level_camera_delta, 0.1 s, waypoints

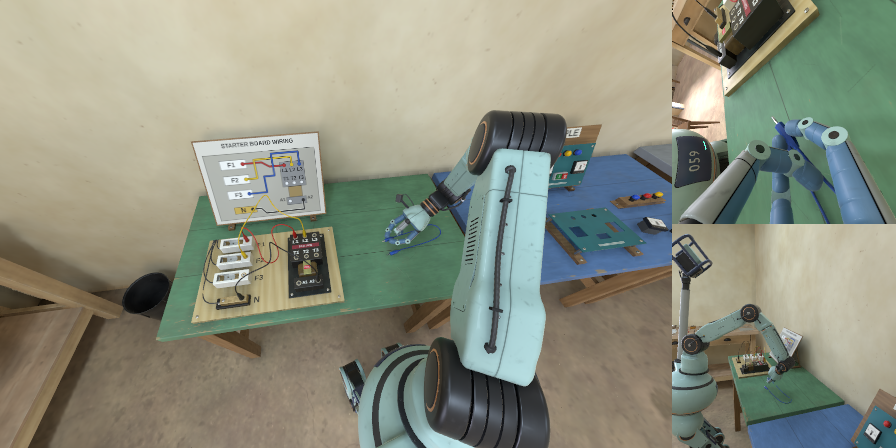R 189 659 432, -70 65 -29, 50 74 45, 17, tips 0 28 100, 12 4 145, -9 0 142. Base. Head -20 53. Camera 718, 0 80 60, 100 0 0

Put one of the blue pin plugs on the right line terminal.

R490485495520474511485t500500500i487496493m512501495 B501501500 E502498
